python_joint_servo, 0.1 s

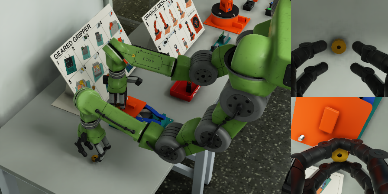R joints -21 36 11 58 132 132 40, 597 3 939, 0 0 -100, -39 92 0, 0, tips 19 -4 145, 18 4 146, -18 5 146, -18 -3 145. L joints 3 22 12 73 130 135 126, 571 220 895, 0 0 -100, -100 2 0, 34, tips 18 25 146, 18 -25 146, -18 -25 147, -18 25 146. Torso joints 786. Base. Camera -109 1068 2130, 36 -65 -67, -88 -48 0
right.servo_j([-0.370, 0.632, 0.189, 1.010, 2.297, 2.308, 0.699])
right.gripper.move(0.000)
right.move_thumb(0.019, -0.004, 0.145)
right.move_index(0.018, 0.004, 0.146)
right.move_middle(-0.018, 0.005, 0.146)
right.move_ring(-0.018, -0.003, 0.145)
left.servo_j([0.047, 0.379, 0.208, 1.271, 2.266, 2.356, 2.200])
left.gripper.move(0.034)
left.move_thumb(0.018, 0.025, 0.146)
left.move_index(0.018, -0.025, 0.146)
left.move_middle(-0.018, -0.025, 0.147)
left.move_ring(-0.018, 0.025, 0.146)
torso.move(0.786)
base.move(0.000, 0.000, 0.000)

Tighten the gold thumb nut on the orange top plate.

right.servo_j([-0.368, 0.648, 0.148, 1.040, 2.288, 2.320, 1.187])
right.move_thumb(0.019, 0.031, 0.116)
right.move_index(0.018, -0.046, 0.097)
right.move_middle(-0.018, -0.045, 0.097)
right.move_ring(-0.018, 0.044, 0.098)
left.move_thumb(0.018, 0.024, 0.146)
left.move_middle(-0.018, -0.024, 0.146)
